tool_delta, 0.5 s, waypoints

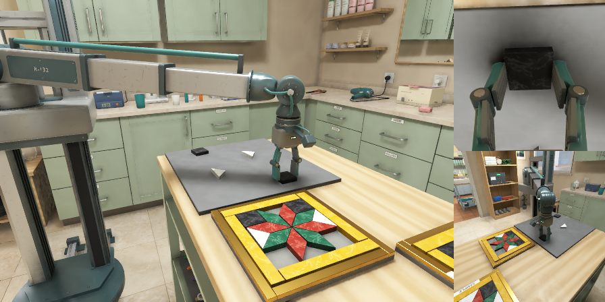R 156 313 692, 0 100 1, -92 0 -38, 48. Base. Camera 346, -1 33 94, 100 3 0

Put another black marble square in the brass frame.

R549512468500500501493 B500500500
